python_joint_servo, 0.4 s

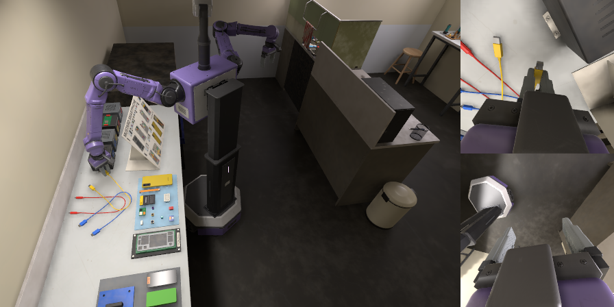R joints 112 20 -106 116 -146 107 8, 78 -613 326, 0 0 -100, 0 -100 0, 94. L joints 161 49 -68 110 10 -21 -68, 160 614 68, 0 0 -100, 10 -99 0, 14. Torso joints 832. Base. Camera -898 846 1154, 46 -54 -71, -72 -69 6
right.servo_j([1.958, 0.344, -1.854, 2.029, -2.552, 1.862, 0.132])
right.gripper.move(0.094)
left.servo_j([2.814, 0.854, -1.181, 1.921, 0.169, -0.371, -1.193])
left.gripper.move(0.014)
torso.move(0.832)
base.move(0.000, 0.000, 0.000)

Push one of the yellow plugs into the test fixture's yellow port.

right.servo_j([1.957, 0.346, -1.852, 2.026, -2.550, 1.862, 0.133])
left.servo_j([2.771, 0.716, -1.105, 1.982, 0.240, -0.430, -1.045])
left.gripper.move(0.000)
